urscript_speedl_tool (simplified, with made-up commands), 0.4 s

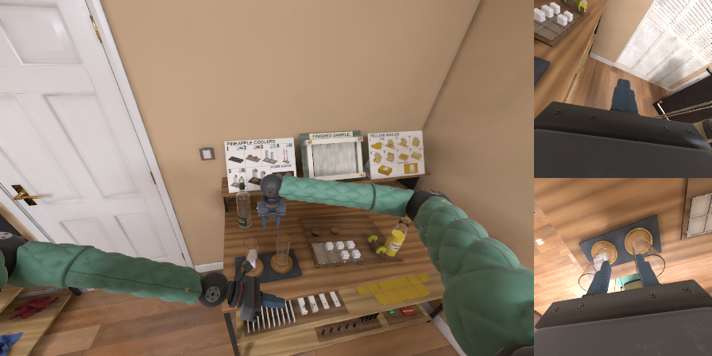R 18 576 553, 0 100 0, 100 0 8, 44. L 42 610 269, 94 35 -2, 9 -31 -95, 0. Base. Camera 802, 0 52 86, 100 0 0

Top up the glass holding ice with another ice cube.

right: speedl(in_tool([0.058, 0.219, 0.077, 0.00, 0.00, 0.00]), a=5)
right: rq_move(152)
left: speedl(in_tool([0.000, 0.000, 0.001, 0.00, 0.00, 0.00]), a=5)
left: rq_move(254)
set_base([0.000, 0.000, 0.000])
